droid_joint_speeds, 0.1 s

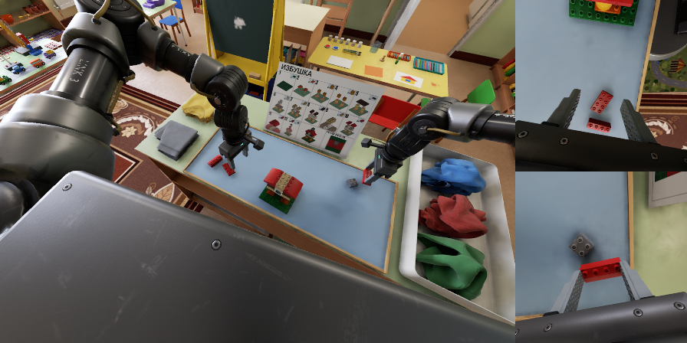R joints 95 30 -124 88 -59 5 -119, 571 -282 80, 1 0 -100, 100 -4 1, 56. L joints 100 28 -119 121 -65 -5 70, 441 205 127, 0 0 -100, -94 34 0, 62. Torso joints 725. Base. Camera 128 21 665, 47 16 -87, 33 -95 0

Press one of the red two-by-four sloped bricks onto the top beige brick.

[0.14, -0.20, 0.31, 0.68, -0.30, -0.17, 0.98, 0.58, -0.10, 0.54, -0.17, -0.19, 0.08, -0.16, -0.84, 0.43, 0.000, 0.000, 0.000, 0.00]
